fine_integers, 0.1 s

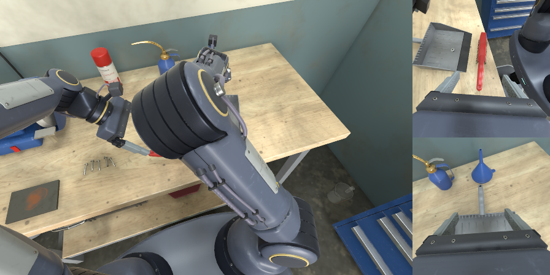R 590 -214 151, 62 -19 -76, -29 -96 0, 107. L 402 34 172, -19 -63 -76, -96 29 0, 100. Camera 40 -21 644, 53 -18 -83, -31 -95 0
59022,-21354,15120,28306,-4243,10347,10720,40184,3445,17223,14963,-20207,5588,9960

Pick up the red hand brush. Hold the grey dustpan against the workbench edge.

58658,-21250,16593,28292,-4242,10313,11000,40313,3750,18731,14935,-20200,5560,10999
